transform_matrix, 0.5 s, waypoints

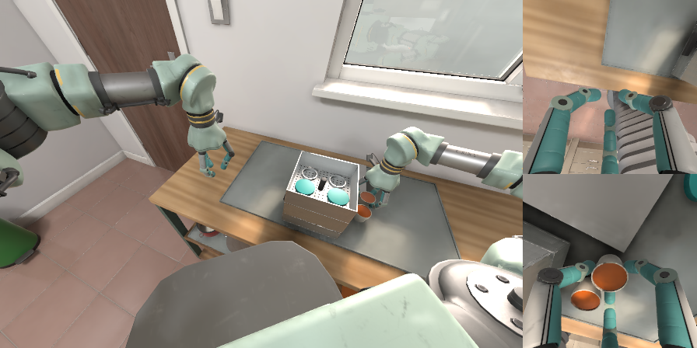R 352 -505 774, 0 0 -100, -66 -75 0, 48, tips 0 -33 146, 28 16 146, -27 15 146. L 498 3 933, -1 0 -100, 2 -100 -1, 31, tips 0 23 146, 21 -12 147, -20 -12 146. Base. Camera 102 -26 1297, 66 -19 -73, -28 -96 0
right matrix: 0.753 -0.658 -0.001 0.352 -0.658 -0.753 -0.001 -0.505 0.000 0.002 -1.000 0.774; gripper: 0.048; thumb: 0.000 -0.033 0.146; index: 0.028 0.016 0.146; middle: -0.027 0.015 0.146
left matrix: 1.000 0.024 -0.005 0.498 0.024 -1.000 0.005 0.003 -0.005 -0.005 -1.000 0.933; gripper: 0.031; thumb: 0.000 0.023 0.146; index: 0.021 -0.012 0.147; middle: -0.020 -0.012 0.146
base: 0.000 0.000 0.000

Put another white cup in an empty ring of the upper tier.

right matrix: 0.747 -0.665 0.001 0.353 -0.665 -0.747 0.007 -0.504 -0.003 -0.006 -1.000 0.883; gripper: 0.033; thumb: 0.000 -0.020 0.142; index: 0.012 0.007 0.140; middle: -0.011 0.006 0.140
left matrix: 1.000 0.024 -0.005 0.497 0.024 -1.000 0.005 0.003 -0.005 -0.005 -1.000 0.933; index: 0.021 -0.012 0.146; middle: -0.020 -0.011 0.146
